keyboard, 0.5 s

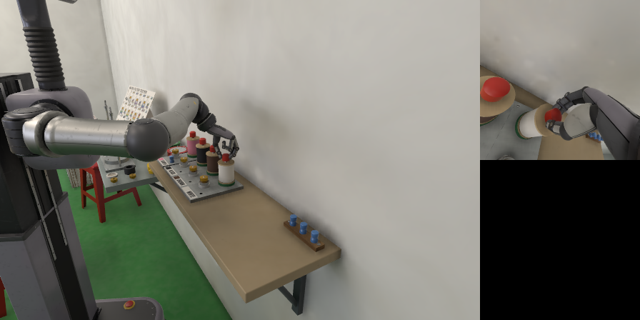R -50 349 896, 3 100 -2, 99 -3 12, 18, tips 13 25 104, 19 55 105, 6 55 104, -9 36 47. Base. Camera 462, 0 38 93, 100 1 0

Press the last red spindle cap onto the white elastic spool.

> d1 r21 x15
